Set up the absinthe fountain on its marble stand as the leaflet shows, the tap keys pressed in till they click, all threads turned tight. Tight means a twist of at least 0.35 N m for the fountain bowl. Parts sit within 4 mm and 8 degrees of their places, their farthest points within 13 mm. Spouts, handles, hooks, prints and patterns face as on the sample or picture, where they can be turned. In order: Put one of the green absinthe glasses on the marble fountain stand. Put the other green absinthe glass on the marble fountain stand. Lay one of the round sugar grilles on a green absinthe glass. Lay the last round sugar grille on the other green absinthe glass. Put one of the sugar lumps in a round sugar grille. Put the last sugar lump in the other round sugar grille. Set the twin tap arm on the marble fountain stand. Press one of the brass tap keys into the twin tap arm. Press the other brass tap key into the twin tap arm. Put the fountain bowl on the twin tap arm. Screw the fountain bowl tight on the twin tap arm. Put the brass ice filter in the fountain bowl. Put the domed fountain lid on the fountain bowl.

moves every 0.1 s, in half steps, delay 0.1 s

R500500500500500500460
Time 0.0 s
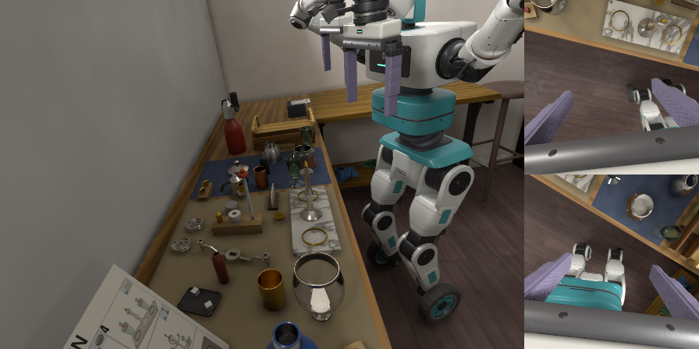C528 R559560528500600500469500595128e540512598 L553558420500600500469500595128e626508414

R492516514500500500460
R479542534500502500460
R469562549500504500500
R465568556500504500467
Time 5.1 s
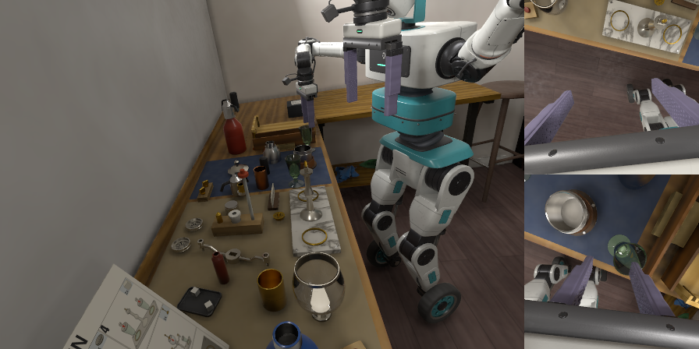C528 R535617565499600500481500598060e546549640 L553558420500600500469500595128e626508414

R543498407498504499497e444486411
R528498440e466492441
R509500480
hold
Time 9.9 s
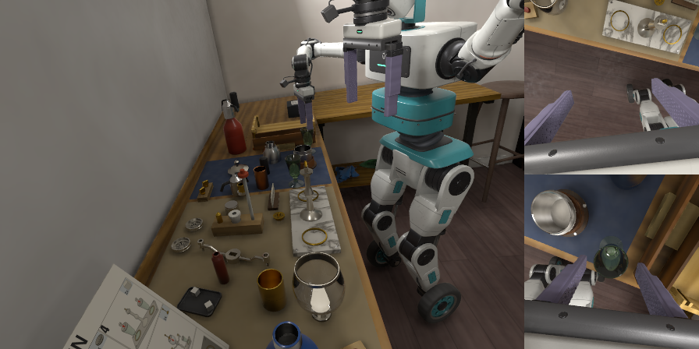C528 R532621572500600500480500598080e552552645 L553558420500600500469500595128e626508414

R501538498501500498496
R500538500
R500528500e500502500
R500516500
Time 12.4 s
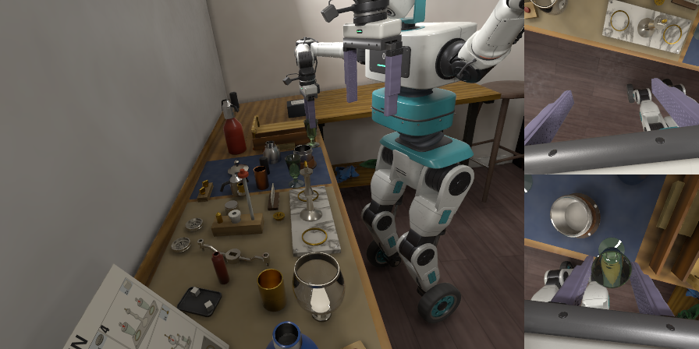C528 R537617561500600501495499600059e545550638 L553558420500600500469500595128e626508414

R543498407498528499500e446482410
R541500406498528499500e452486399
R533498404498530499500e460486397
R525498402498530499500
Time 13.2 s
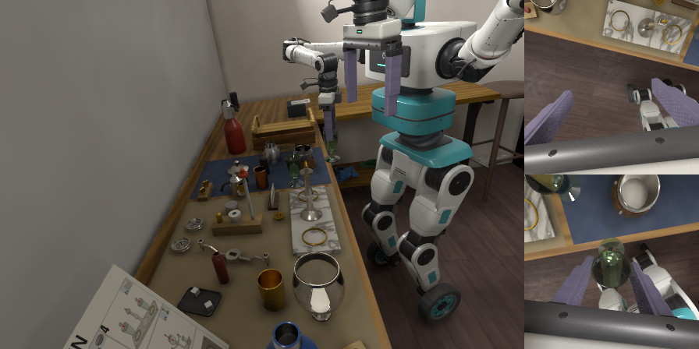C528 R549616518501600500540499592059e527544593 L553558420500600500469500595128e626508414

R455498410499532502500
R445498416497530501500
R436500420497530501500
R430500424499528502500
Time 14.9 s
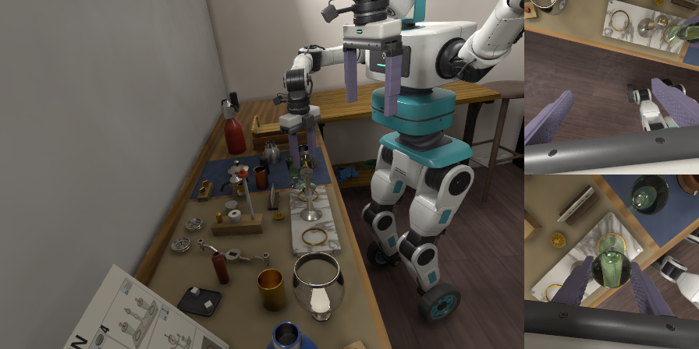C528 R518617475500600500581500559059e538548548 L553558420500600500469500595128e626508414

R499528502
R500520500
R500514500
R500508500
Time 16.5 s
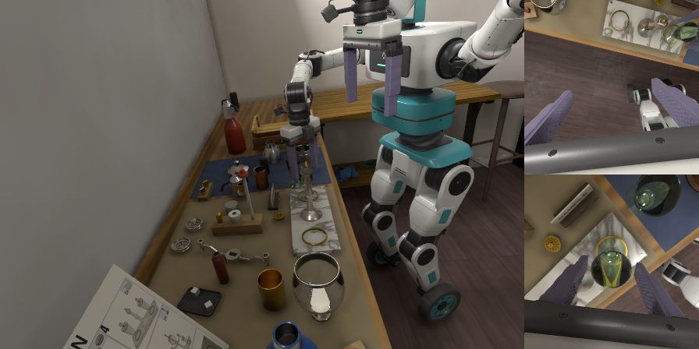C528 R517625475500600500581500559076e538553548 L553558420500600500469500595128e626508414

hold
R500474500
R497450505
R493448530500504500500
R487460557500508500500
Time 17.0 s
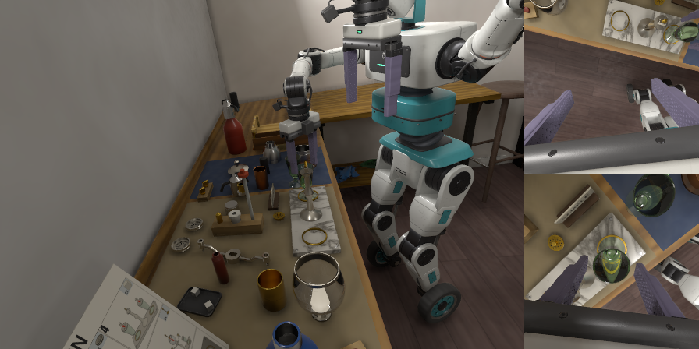C528 R517621475500600500581500559076e537550548 L553559420500600500469500595128e626508414

R480480575501510498500
R479500582501512498504e471488582
R479512584501512498500
R480518580501512498500
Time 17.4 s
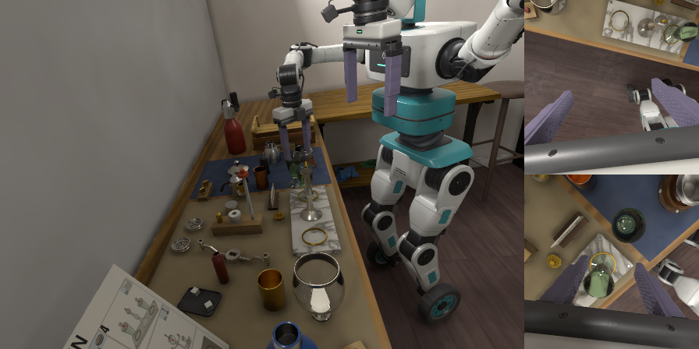C528 R513615491500600500585500552076e531545564 L553559420500600500469500595128e626508414

R484528559500510500500
R491534538500508500500
R497522519
hold
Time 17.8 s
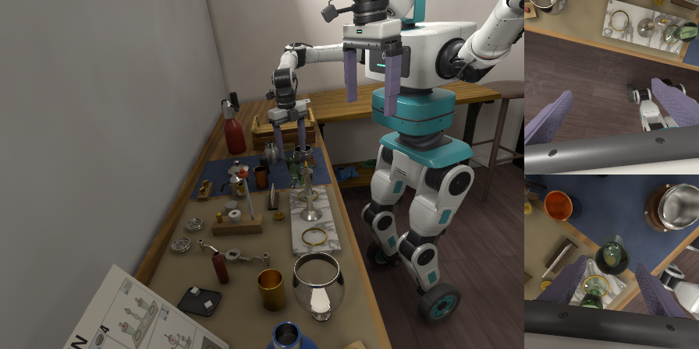C528 R510620505500600499589500546080e527547578 L553558420500600500469500595128e626508414

R500500500
hold
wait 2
R501520498
R500538496500500500496
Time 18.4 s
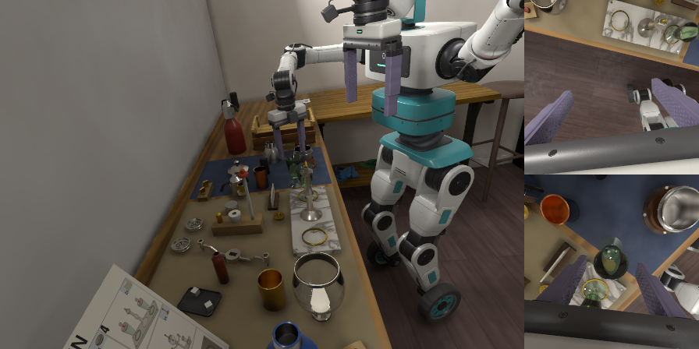C528 R510622505500600499589500545080e527548578 L553558420500600500469500595128e626508414

R500538496
R501528498
R500516500
hold
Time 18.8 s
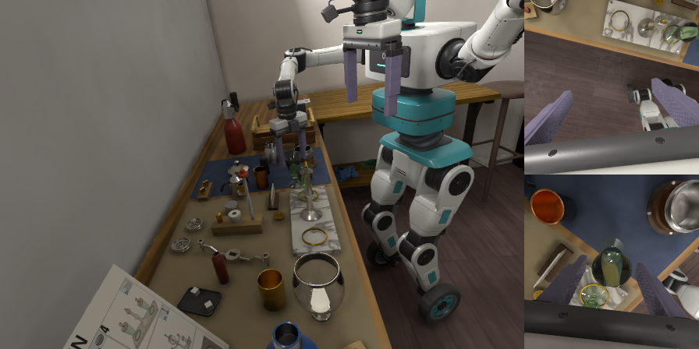C528 R510629505500600500589500545077e527551577 L553558420500600500469500595128e626508414

R500500500500500500496
hold
R500498500500500500496
hold
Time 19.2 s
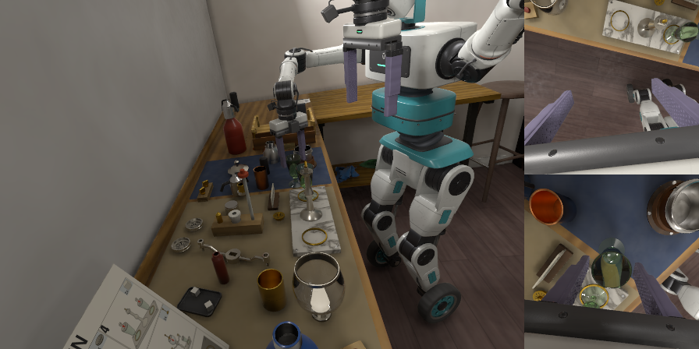C528 R510629505500600500589500545068e527552577 L553558420500600500469500595128e626508414

R500500500500500500496
hold
R500500500500500500496
hold
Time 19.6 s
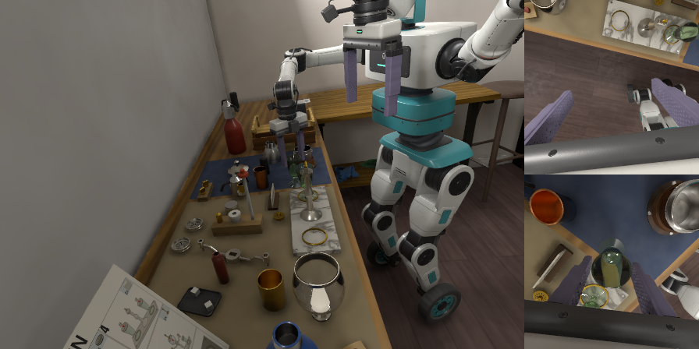C528 R510629505500600500589500545060e527552577 L553558420500600500469500595128e626508414

R500500500500500500496
hold
R500500500500500500496
hold
R500500500500500500505
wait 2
R501474503500502500500
R503446504500506500500
R505424512500512500500
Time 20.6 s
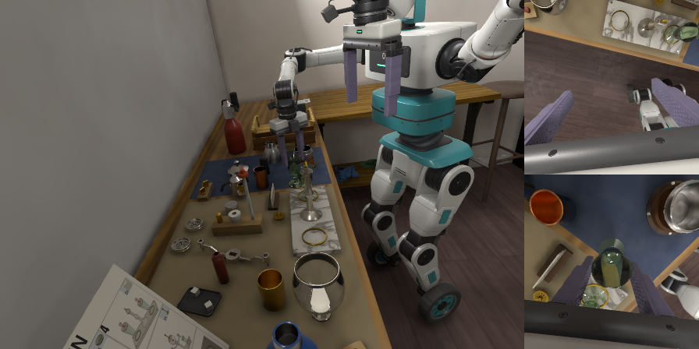C528 R510627505500600500589500545059e527551578 L553559420500600500469500595128e626508414

R507414520500518500500
R510412524500524500500
R512414525501526498500
R511414526501526498500
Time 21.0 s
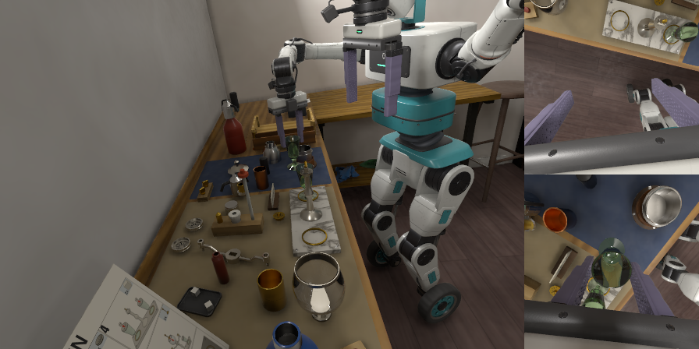C528 R511609509500600499595500532059e528542582 L553558420500600500469500595128e626508414

R511416526500526500500
R509424525502524501500e512456520
R510436519500520500500e511462513
R506464510500512500500
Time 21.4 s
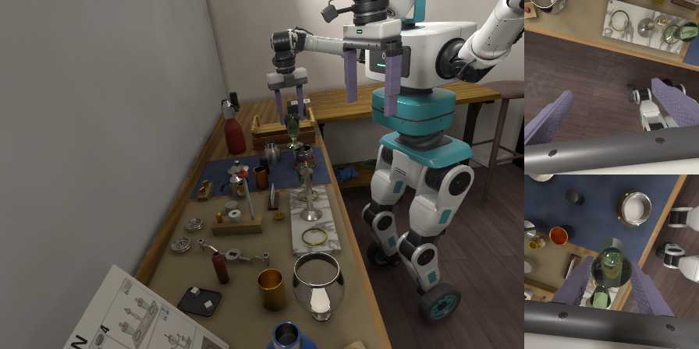C528 R514591514500600500599500513059e530532587 L553558420500600500469500595128e626508414

hold
R499500502
hold
hold
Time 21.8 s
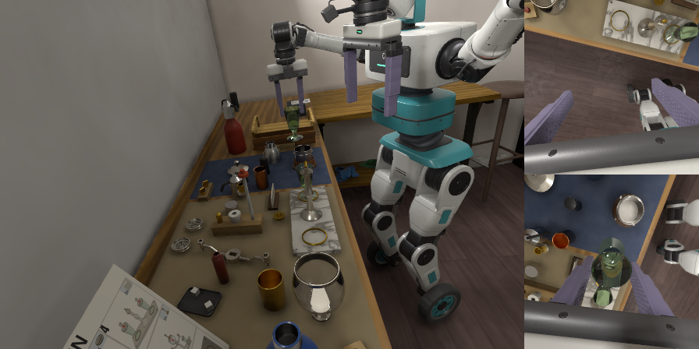C528 R514586516500600500600500508059e531530589 L553559420500600500469500595128e626508414

B500500505
B500500514
B500500525
R502498496 B500500535
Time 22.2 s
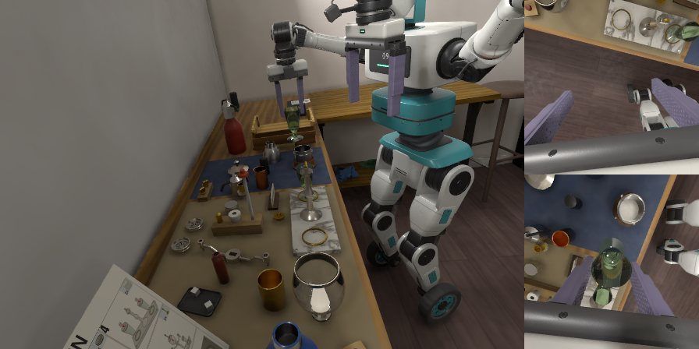C528 R515587514500600500600500510059e530530587 L555558419500600500467500594128e628508414

L504500497 B500500544
B500500552
R501498498 B500500559
B500500565
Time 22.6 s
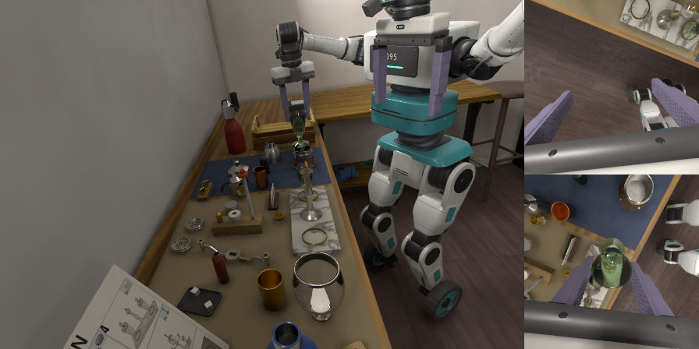C528 R519586498500600500597500523059e524530572 L571558409500600500455500589128e644508414

B500500570
B500500574
L503500499 B500500576
R500500500 B500500578
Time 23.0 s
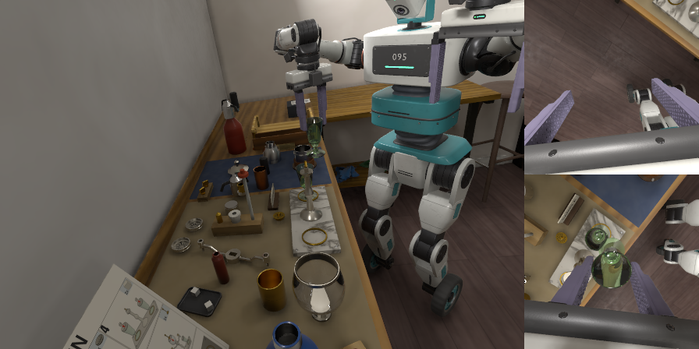C528 R529586474500600500590500543059e518530547 L600558398500600500437500577128e670508419

B500500578
B500500576
B500500573
L499500502 B500500569
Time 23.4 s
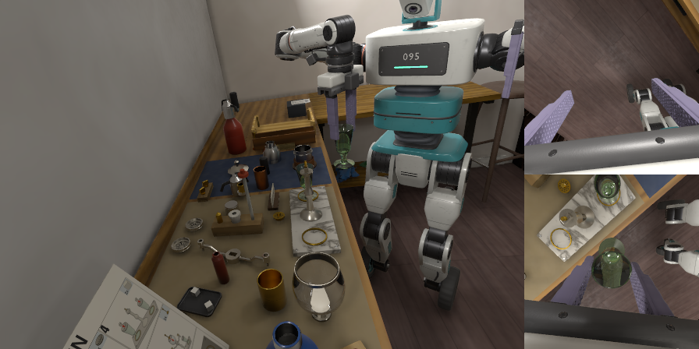C528 R547586450500600500577500564059e519530519 L634559393500600500420500560128e697508430

B500500563
B500500556
B500500549
L498500499 B500500541
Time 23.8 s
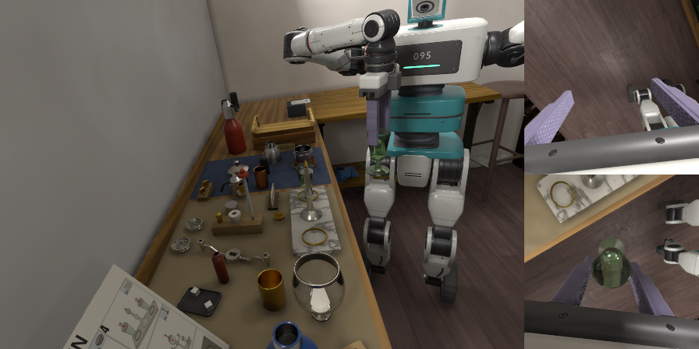C528 R566586434500600500563500578059e524530496 L662559396500600500410500543128e716508445

B500500532
L497500501 B500500522
R497498501 B500500512
R496498503 L496498500 B502500504
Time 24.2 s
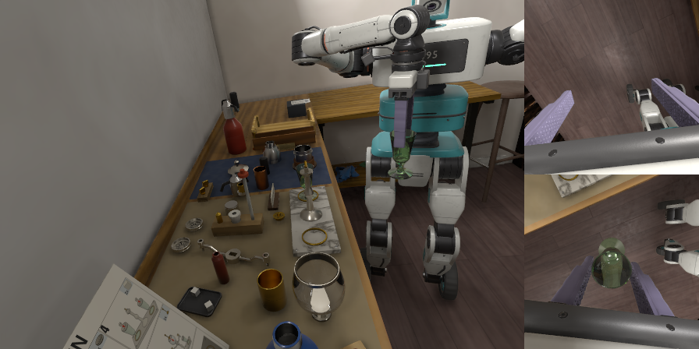C528 R576586428500600500555500584059e529530485 L676559399500600500406500533128e725508454

B508500500
B517500499
B527500500
L500504496 B536500501
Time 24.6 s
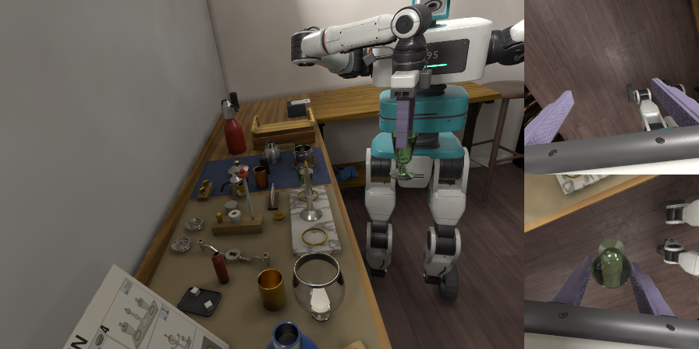C528 R576586425500600499554500584059e527530481 L675558397500600500406500533128e724508451

B544500501
B551500500
B557500500
B561500501
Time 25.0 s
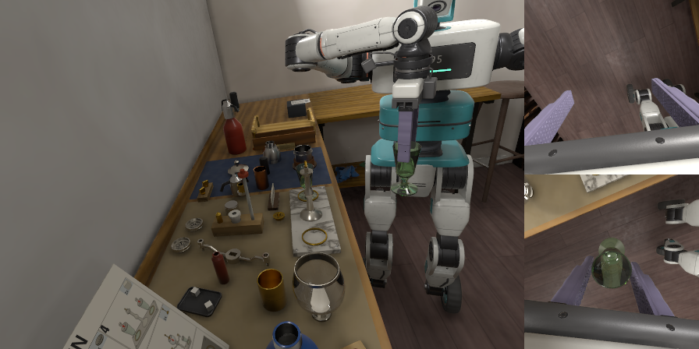C528 R569586406500600500554500584059e521530463 L669558379500600500405500533128e718508433

B564500501
B566500501
B567500501
B566500500
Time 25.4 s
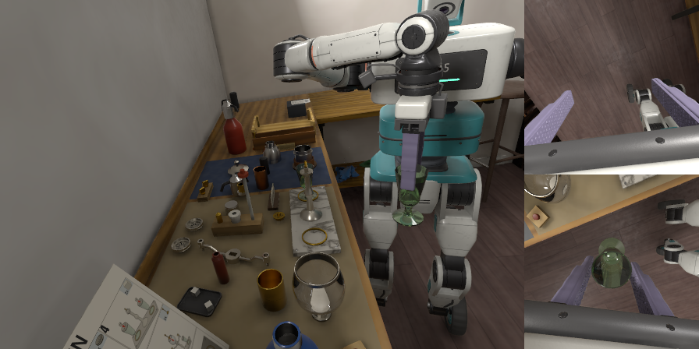C528 R560586379500600500554500584059e512530436 L660559352500600500405500532128e709508406

B564500500
B560500501
B555500501
B549500500
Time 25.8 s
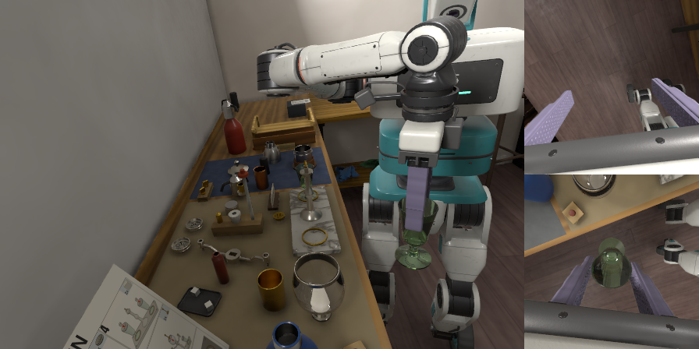C528 R551586351500600500554500584059e503530408 L651559324500600500405500532128e700508379

B542500500
L501498503 B534500501
B525500501
B516500500
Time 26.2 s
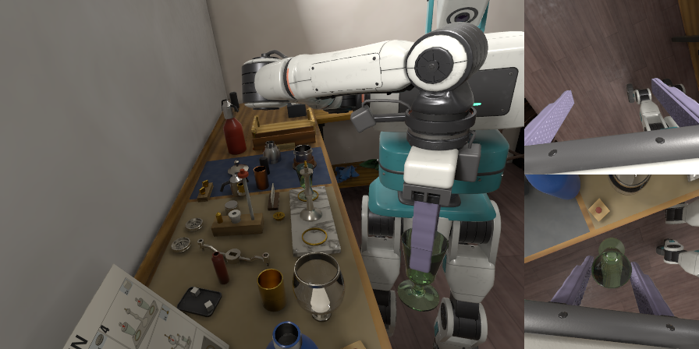C528 R545587333500600500554500584059e497530390 L645559306500600500405500532128e693508361

R501498503
B501500495
B499500485
B500500473
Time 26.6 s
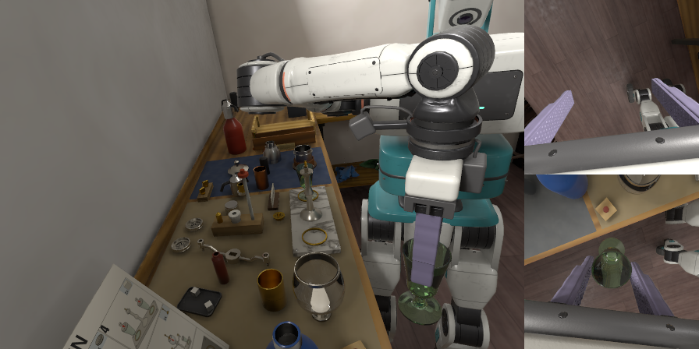C528 R543586330500600500554500584059e495530386 L643559302500600500405500533128e692508357

L496500498 B500500462
R497500501 B500500452
L497500501 B500500444
R499498502 B501500437
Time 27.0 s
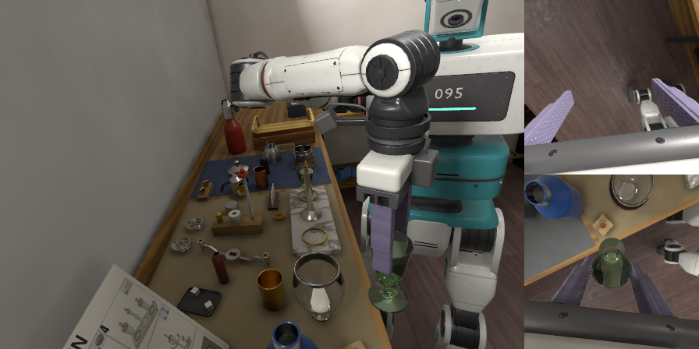C528 R532587337500600500563500578059e490530399 L628559298500600500410500543128e682508347

B501500431
L498500499 B500500427
R499498502 B500500425
B500500424
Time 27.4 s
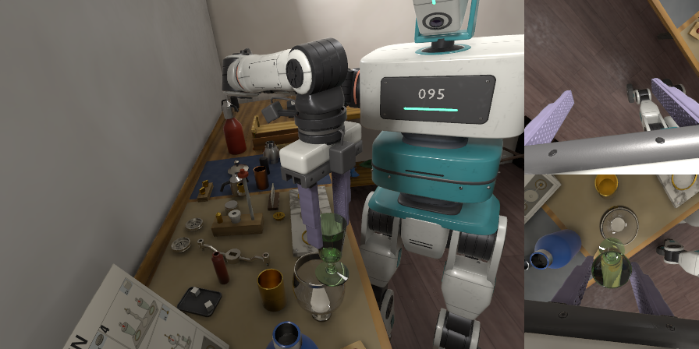C528 R512587354500600500578500563059e485530423 L597559296500600500421500561128e661508332

B500500425
R500500500 B500500428
B500500433
B500500440
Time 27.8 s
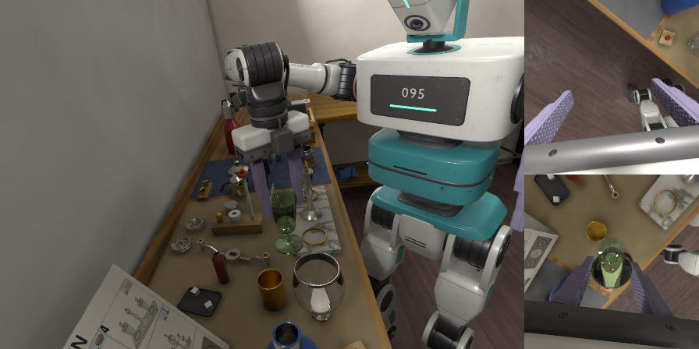C528 R495586377500600500590500543059e485530451 L565559300500600500437500578128e635508321

B500500448
R501498498 L503500499 B500500456
B500500466
B500500477
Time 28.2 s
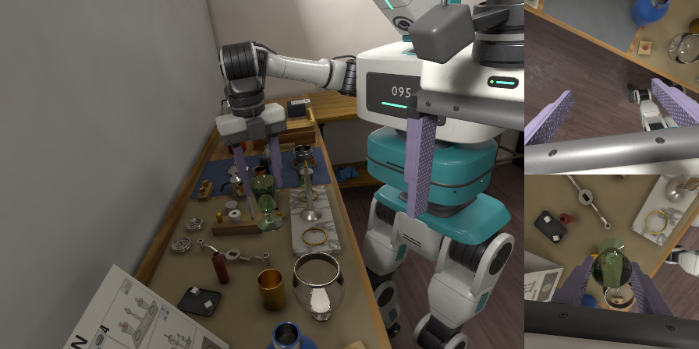C528 R487586395500600500596500527059e489530470 L543559309500600500451500587128e615508317

R501500498 B500500489
R502500496 L504500497
hold
hold
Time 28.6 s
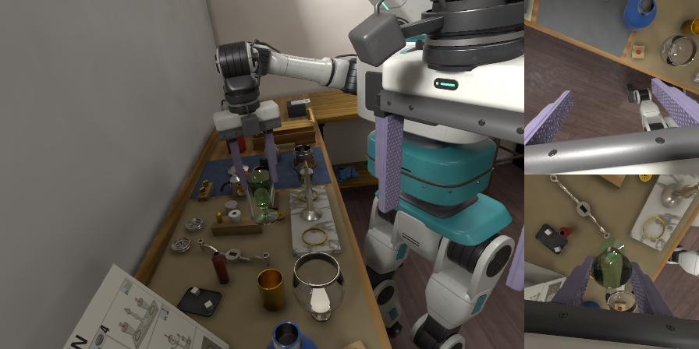C528 R485587400500600500597500523059e490530474 L537558311500600500455500589128e610508316

hold
R503502504500498500500
R519520515500492500500
R538540530500486500500
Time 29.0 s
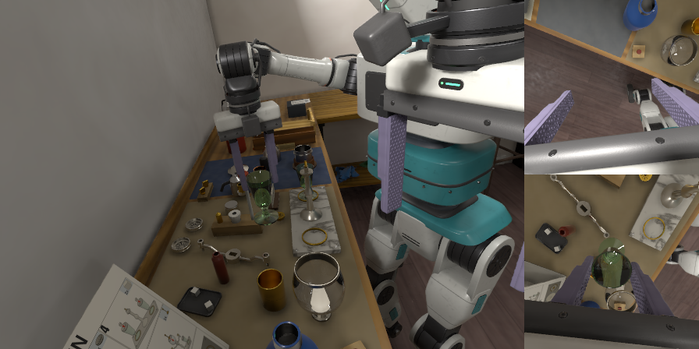C528 R485587400500600500597500524059e490530474 L538558311500600500455500589128e611508316

R550550538500482500500
R552554542501480498500
R554556543501478498500
R555556541501478498500
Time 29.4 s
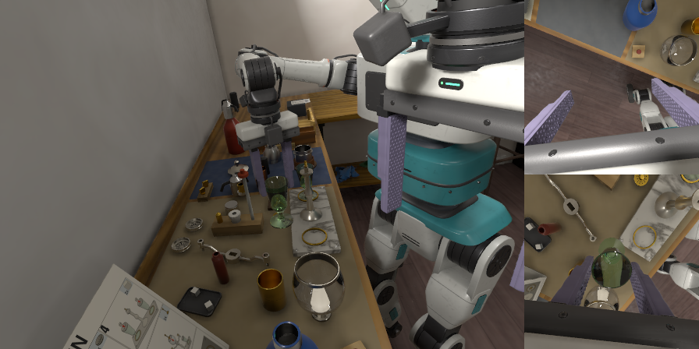C528 R495597408499600500593501536059e488534483 L538558311500600500455500589128e611508316

R555556541501480498500
R554556543501480498500
R551552541501480498500
R543544534500484500500e498514520
